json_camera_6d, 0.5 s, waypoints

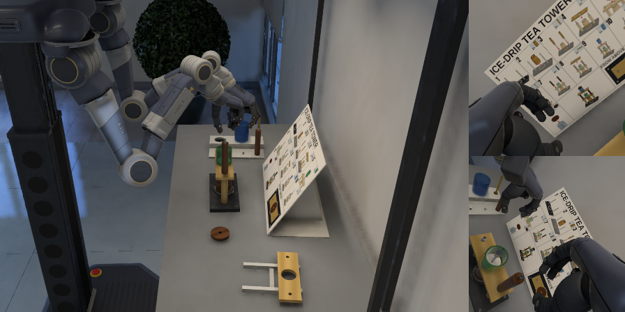R -25 -87 1404, -2 87 49, 77 -30 56, 28, tips 16 26 123, 23 69 125, 6 69 125, -10 40 65, -21 39 59. L 30 -114 1615, -1 87 50, -99 -7 10, 35, tips 15 -22 125, 24 -72 125, 6 -72 125, -10 -40 66, -21 -39 59. Base. Camera 939, 2 -86 -50
{"right": {"position": [-0.025, -0.087, 1.404], "rotation": [-0.635, -0.392, 0.666, 0.772, -0.299, 0.561], "gripper": 0.028, "thumb": [0.016, 0.026, 0.123], "index": [0.023, 0.069, 0.125], "middle": [0.006, 0.069, 0.125], "ring": [-0.010, 0.040, 0.065], "little": [-0.021, 0.039, 0.059]}, "left": {"position": [0.030, -0.114, 1.615], "rotation": [-0.123, 0.492, -0.862, -0.992, -0.072, 0.100], "gripper": 0.035, "thumb": [0.015, -0.022, 0.125], "index": [0.024, -0.072, 0.125], "middle": [0.006, -0.072, 0.125], "ring": [-0.010, -0.040, 0.066], "little": [-0.021, -0.039, 0.059]}, "base": [0.000, 0.000, 0.000]}

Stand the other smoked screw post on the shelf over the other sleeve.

{"right": {"position": [-0.031, -0.077, 1.439], "rotation": [-0.682, -0.372, 0.630, 0.731, -0.330, 0.597], "gripper": 0.035, "thumb": [0.015, 0.022, 0.124], "index": [0.023, 0.072, 0.126], "middle": [0.006, 0.072, 0.125], "ring": [-0.010, 0.040, 0.066], "little": [-0.021, 0.039, 0.060]}, "left": {"position": [0.091, -0.137, 1.793], "rotation": [-0.117, 0.497, -0.860, -0.993, -0.076, 0.091], "gripper": 0.035, "thumb": [0.015, -0.022, 0.125], "index": [0.024, -0.073, 0.125], "middle": [0.006, -0.072, 0.125], "ring": [-0.010, -0.040, 0.066], "little": [-0.021, -0.039, 0.059]}, "base": [0.000, 0.000, 0.000]}
